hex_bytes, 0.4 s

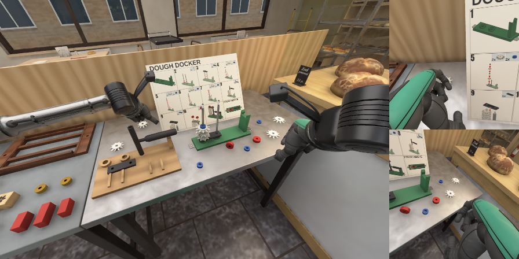R 213 291 253, -21 97 16, 63 1 77, 18, tips 17 24 107, 17 70 108, 7 44 74, -10 40 66, -22 39 60. L -186 320 466, 35 88 31, 67 -1 -74, 29, tips 16 -16 107, 16 -78 108, 6 -43 74, -10 -41 66, -21 -39 60. Base. Head 10 24. Camera 418, -3 64 77, 100 5 0

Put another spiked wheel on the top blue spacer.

800800800800800800D0E8008008008008008008008008008008008008008008006EB3B59137EE7AA840B16800800800800800800800800800800800800800800800800800800800800
